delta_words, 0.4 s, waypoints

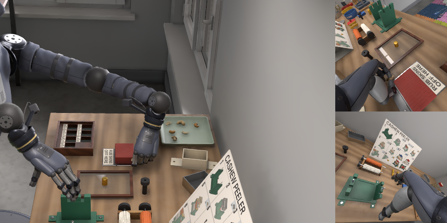R -234 907 1130, 0 100 0, 97 0 -23, 96, tips 15 -12 123, 21 106 124, 4 106 125, -13 107 122, -28 104 102. L -41 1101 1531, -21 94 27, 14 -24 96, 0, tips 18 -37 103, 18 -58 108, 7 -45 62, -10 -43 56, -22 -42 51. Base. Camera 1121, 3 51 86, 100 -6 0

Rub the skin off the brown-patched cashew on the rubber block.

R away 1 L right 2 down 12 away 3 tipaway 0t500496500i501508496m500500500r500500500l500500500 B500500500
